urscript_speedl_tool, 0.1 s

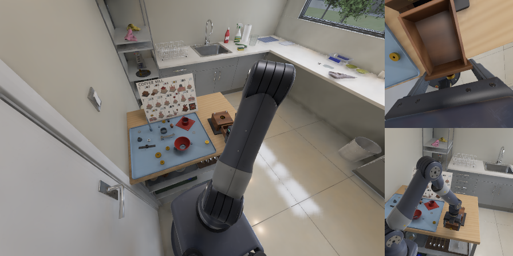R 263 670 468, 0 100 -1, 97 0 24, 96. Base. Camera 748, 0 76 64, 100 0 0

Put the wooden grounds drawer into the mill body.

speedl(in_tool([-0.013, 0.012, 0.089, 0.00, 0.00, 0.00]), a=5)
rq_move(63)
set_base([0.000, 0.000, 0.00])
